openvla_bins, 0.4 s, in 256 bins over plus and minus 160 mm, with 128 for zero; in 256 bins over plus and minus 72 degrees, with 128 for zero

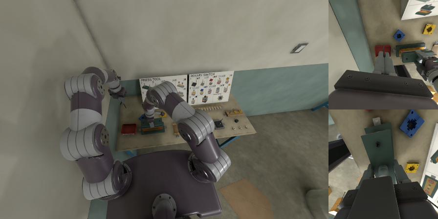R -98 100 860, 1 57 82, -13 -82 56, 56. L -299 -60 782, 0 56 83, 98 15 -9, 4. Camera 889, 0 -56 -83

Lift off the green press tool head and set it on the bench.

129 125 123 128 128 128 125 128 128 127 128 128 128 0
